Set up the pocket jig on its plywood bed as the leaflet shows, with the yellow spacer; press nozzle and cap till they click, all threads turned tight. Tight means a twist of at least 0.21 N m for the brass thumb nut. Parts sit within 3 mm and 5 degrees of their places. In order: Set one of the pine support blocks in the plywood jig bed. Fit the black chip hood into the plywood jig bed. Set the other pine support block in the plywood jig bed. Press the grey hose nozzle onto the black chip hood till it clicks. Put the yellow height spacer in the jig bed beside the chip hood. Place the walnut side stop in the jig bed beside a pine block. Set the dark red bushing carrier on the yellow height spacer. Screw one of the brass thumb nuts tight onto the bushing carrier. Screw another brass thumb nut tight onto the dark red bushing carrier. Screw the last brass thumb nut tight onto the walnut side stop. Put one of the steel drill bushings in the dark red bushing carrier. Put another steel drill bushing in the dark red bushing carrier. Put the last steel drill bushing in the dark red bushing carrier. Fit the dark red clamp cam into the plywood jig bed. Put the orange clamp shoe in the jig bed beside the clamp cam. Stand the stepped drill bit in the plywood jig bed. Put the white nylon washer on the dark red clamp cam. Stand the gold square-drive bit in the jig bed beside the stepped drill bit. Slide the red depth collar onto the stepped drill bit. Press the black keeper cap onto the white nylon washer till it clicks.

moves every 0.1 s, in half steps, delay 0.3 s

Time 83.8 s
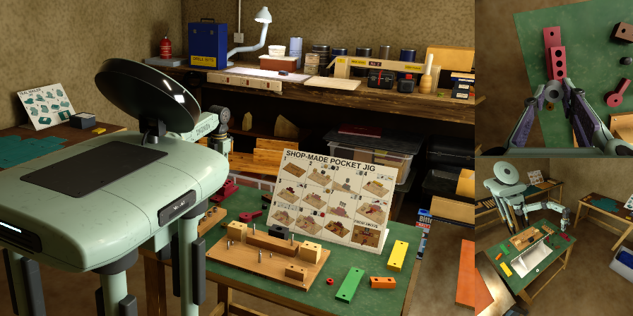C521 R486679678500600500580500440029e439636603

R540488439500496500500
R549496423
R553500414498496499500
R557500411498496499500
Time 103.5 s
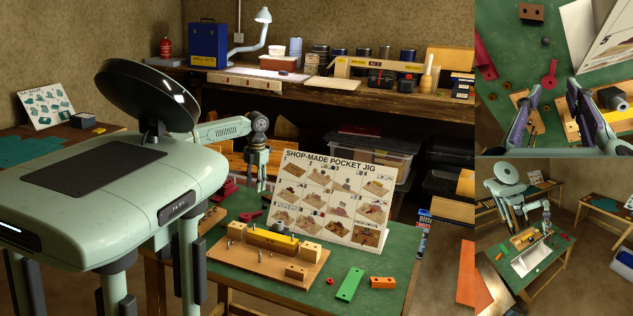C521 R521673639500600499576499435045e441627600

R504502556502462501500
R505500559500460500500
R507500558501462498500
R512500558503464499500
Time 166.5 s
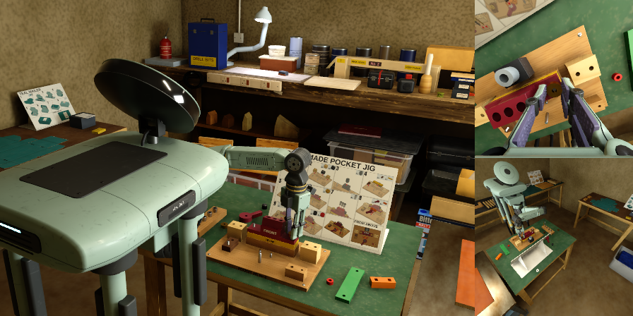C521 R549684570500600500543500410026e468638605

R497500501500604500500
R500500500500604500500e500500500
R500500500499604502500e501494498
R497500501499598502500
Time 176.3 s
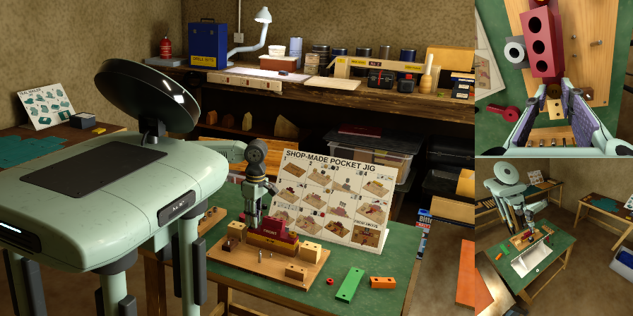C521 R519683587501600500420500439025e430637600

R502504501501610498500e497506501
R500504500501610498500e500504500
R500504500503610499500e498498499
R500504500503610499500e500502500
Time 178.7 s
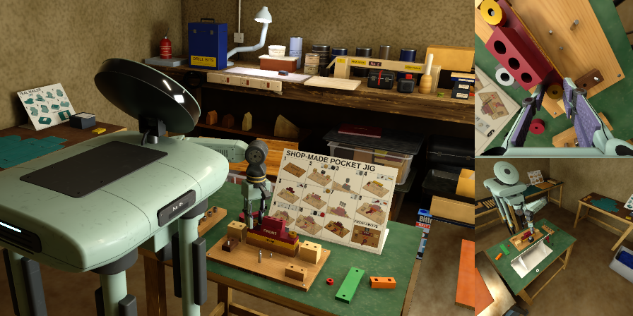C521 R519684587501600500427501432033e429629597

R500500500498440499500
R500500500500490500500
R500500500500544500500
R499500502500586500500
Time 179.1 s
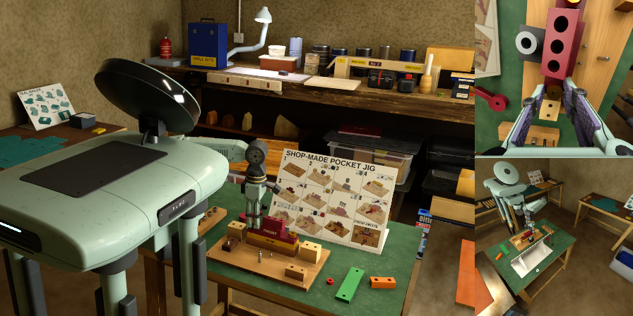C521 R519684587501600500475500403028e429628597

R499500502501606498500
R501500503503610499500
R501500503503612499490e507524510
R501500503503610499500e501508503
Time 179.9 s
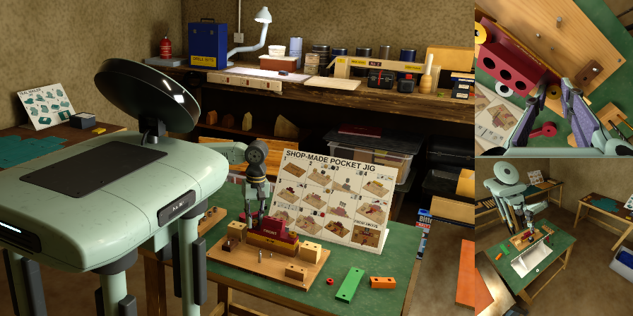C521 R519684587500600499400500500025e431639601

R503498503502610496500e498500499
R503498503502610496500e495498498
R504498502501610498500
R504498502501602498510e507528510
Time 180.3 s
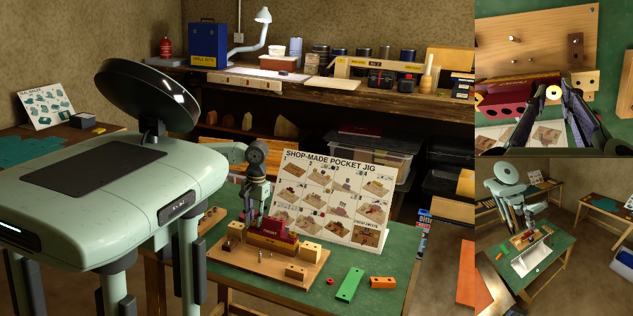C521 R518684587500600500439500579025e431639601

R504498502501562498508
R502498501501516498500
R500500500500456500500
R500500500500412500500
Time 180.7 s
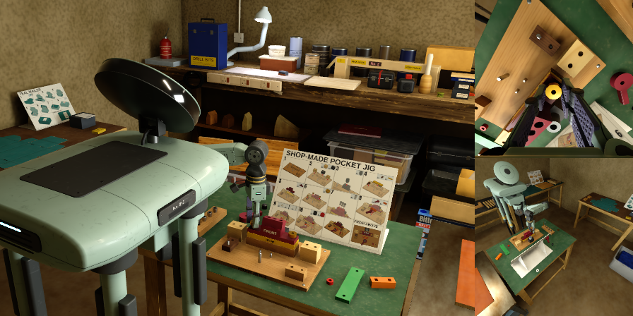C521 R519684587500600500492500600033e432642602

R500500500498394499500
R498500499498392499500e487450479
R500500500500388500500
R500500500500388500500e493458482
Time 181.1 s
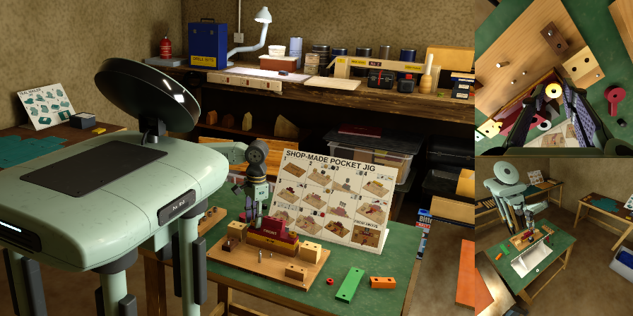C521 R519684587501600500443500582033e430637600

R502500501498392499500e498488495
R502500501498392499500e499494497
R500500500498390499500e500500500
R498500499500392500500e501506503
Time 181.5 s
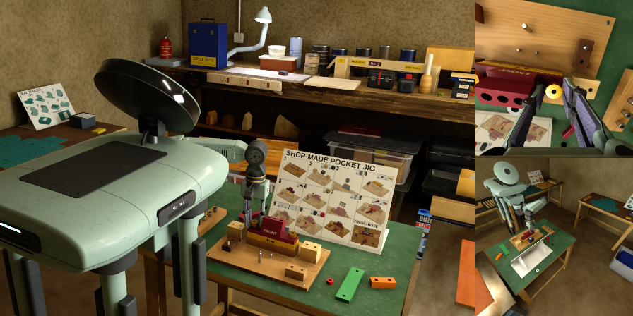C521 R519684587501600500400501504033e429628597

R500500500500392500500e504500500
R500500500497390501500e503498499
R500500500498388499500e499496497
R500500500500400500486e500510504
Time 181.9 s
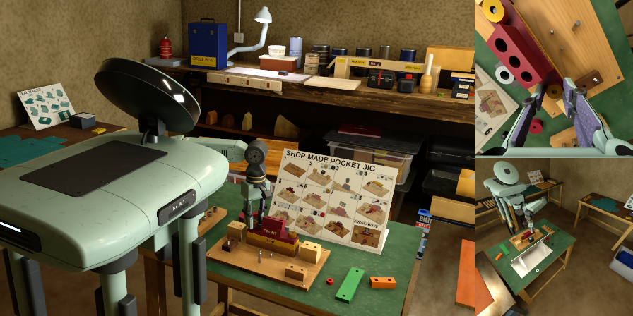C521 R519684587501600500421501438033e429628597

R500500500500438500500e503518508
R500500500500486500500
R500500500500544500500
R500500500500586500500
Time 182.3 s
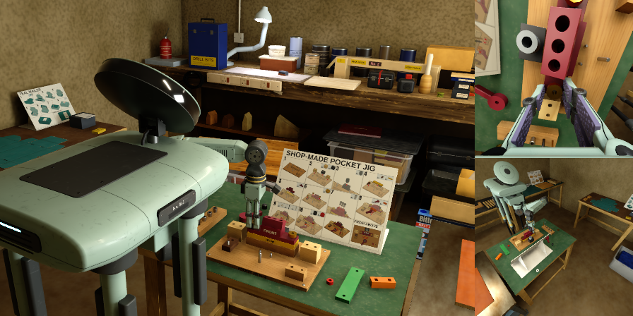C521 R519684587501600500478500402026e429630597

R500500500500606500500
R500500500500610500500e509540515
R499500502502608501490e503508503
R499500502503608499500e500502500
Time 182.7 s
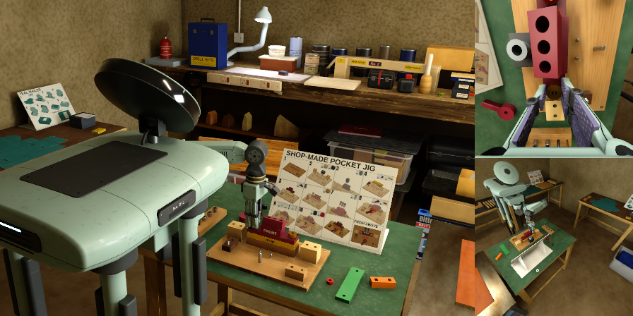C521 R519684587501600500433500426025e430637600

R501500503501608498500e499494497
R501498503501608498500e501496498
R501498503503608499500e499492497
R501498503503610499500
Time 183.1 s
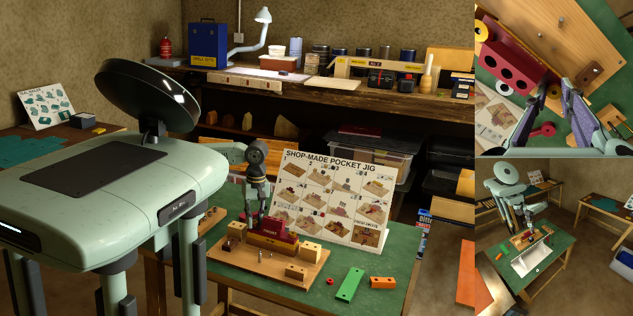C521 R519684587500600499400500498025e431639601

R501498503503606499500e496500500
R503498503501608498500e500500500
R503498503501608498500
R503498503502600496500
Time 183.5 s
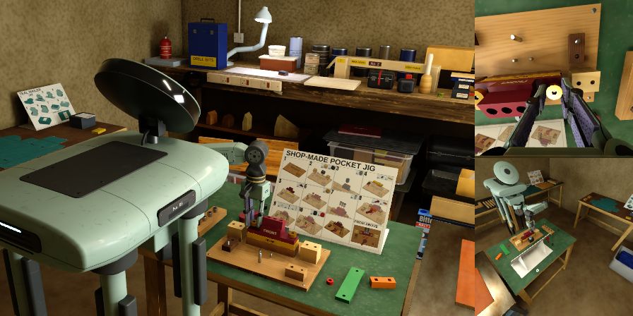C521 R519684586500600499437501578025e431639601

R503498503502562496500
R503498503501524498500
hold
hold
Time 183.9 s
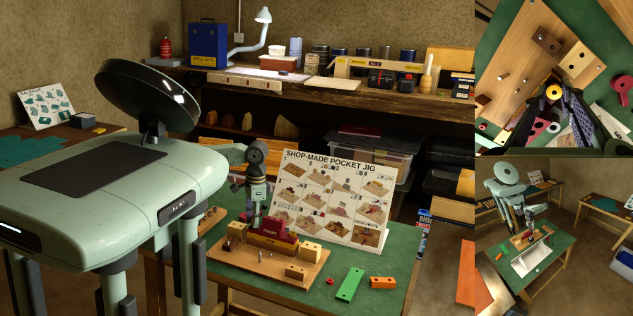C521 R518684587500600499489501599025e432645603

R503498503501496498510
R503498503501488498508
R503498503501450498500
R502498501500412500500
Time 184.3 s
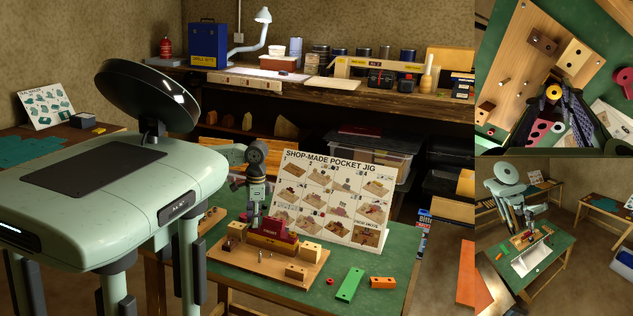C521 R519684587500600499490501599027e432645603

R501500498500392500500e488450484
R500500500500390500500
R500500500500390500500
R500500500498390499500
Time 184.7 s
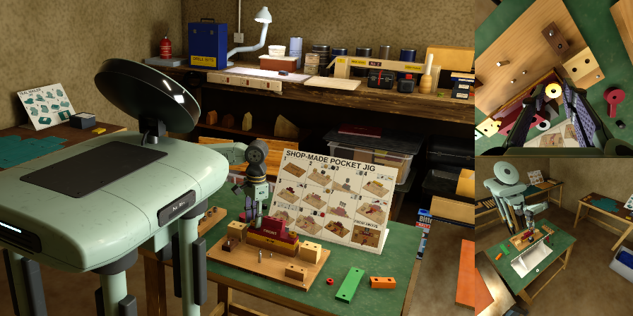C521 R519684587500600500440500580033e431638601

R503500499498390499500
R500500500498390499500e500480491
R500500500500390500500e499504502
R500500500500390500500e499504502
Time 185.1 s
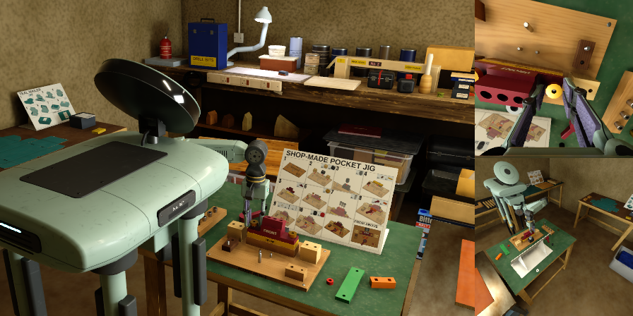C521 R519684587501600500401501511033e429628597

R500500500500390500500e500500500
R500498500498392499500e501496498
R500500500498392499500e501506503
R500500500500398500486e500498500
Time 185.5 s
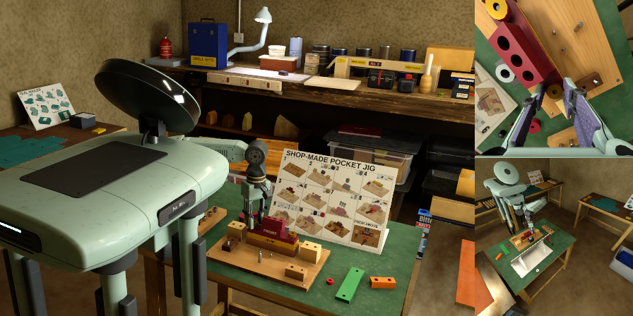C521 R519684587501600500424501434033e429628597

R500500500500436500500
R500500500500488500500
R500500500500544500500
R499500502500588500500
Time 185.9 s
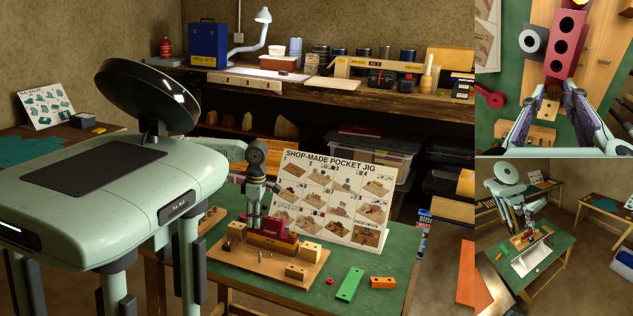C521 R519684587501600500481500402029e429627596

R499500502500604500500
R501500503502608501500
R501500503503610499490e510538513
R501500503501612498500e503512503
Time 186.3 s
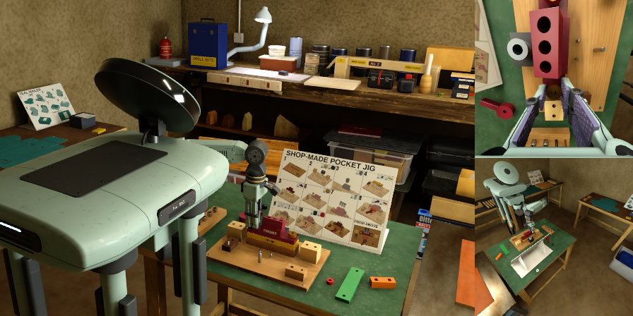C521 R519684587501600500429500430025e430634599

R501500503503610499500e502502501
R501500503503610499500e498498499
R503500503501610498500e500502500
R503500503501608498500e499494497
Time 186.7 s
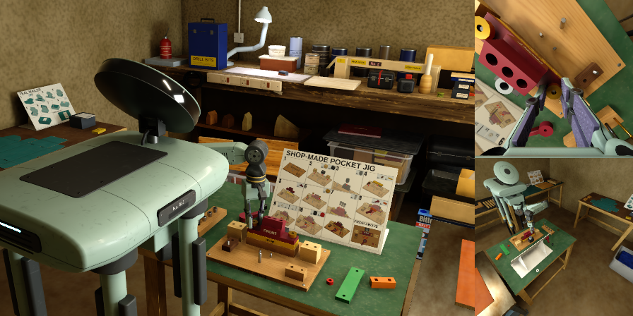C521 R519684586500600500400500505025e431639601

R503500503501608498500e500500500
R503500503501610498500e498498499
R503500503502610496500
R504500502502602496510e505530509
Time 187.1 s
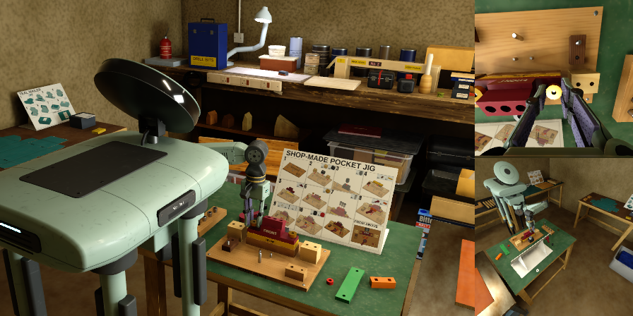C521 R518684587500600499434500575025e431638601

R505500502501564498508
R504500502501516498500
R500500500500458500500
R498500499500414500500
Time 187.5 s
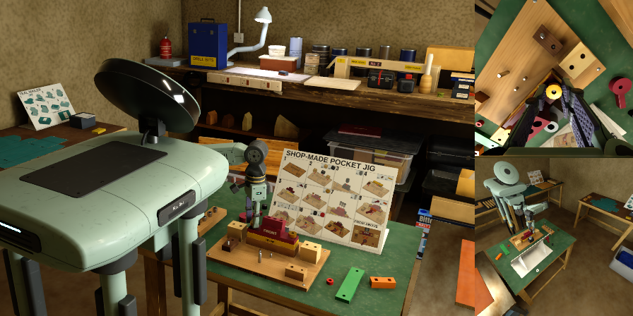C521 R519684587500600500485500599032e432642602

R500500500500394500500
R500500500498390499500e489448480
R500498500498388499500
R502498501500390500500e495458482
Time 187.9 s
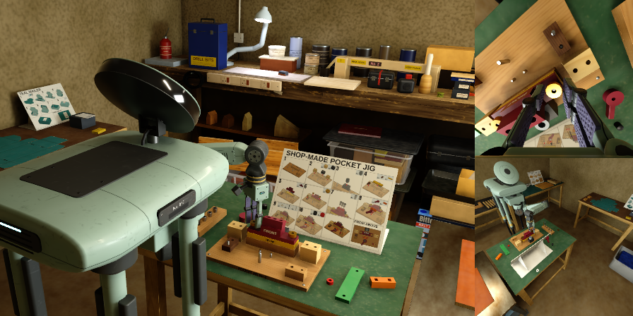C521 R519684587500600500438500579033e430636600

R502500501500390500500e499484493
R502500501498388499500e499506502
R500500500498392499500e500502500
R500500500499390502500e500498500
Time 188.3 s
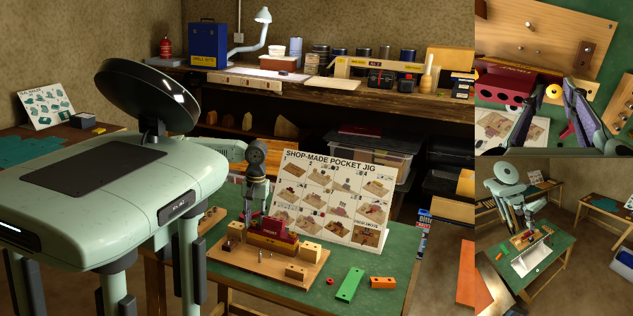C521 R519684587501600500400501507033e429628597

R500500500499390502500e498496499
R500500500498390499500e498510504
R500500500500388500500e496496498
R500500500500398500485e500500500
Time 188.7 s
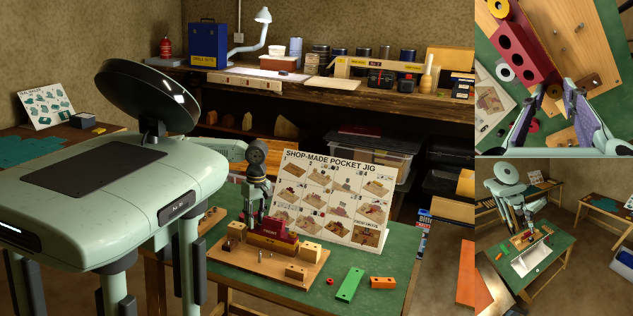C521 R519684587500600500426500433033e429628597

R500500500500436500500e500512504
R500500500500488500500
R499500502500544500500
R500500500500586500500
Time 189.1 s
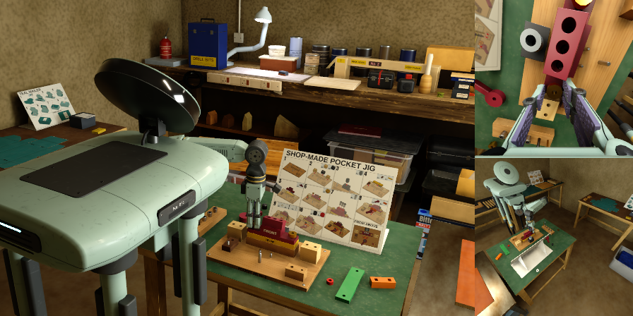C521 R519684587501600500485500401027e429630597

R502500501500604500500
R502500501500608500490e509536515
R500500500501610498500e500514504
R500500500501610498500e500502500
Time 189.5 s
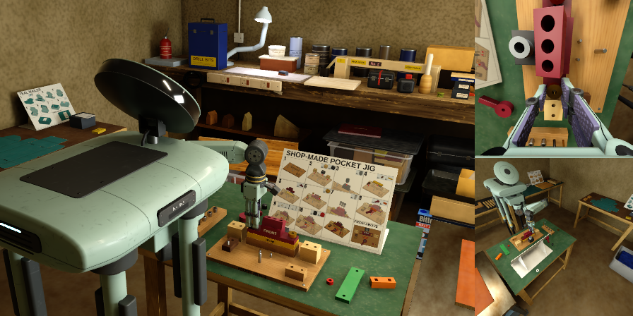C521 R519684587500600499430500428025e430637600

R502500501503608499500e499492497
R502500501503610499500
R501500503501608498500e498500499
R501500503501608498500
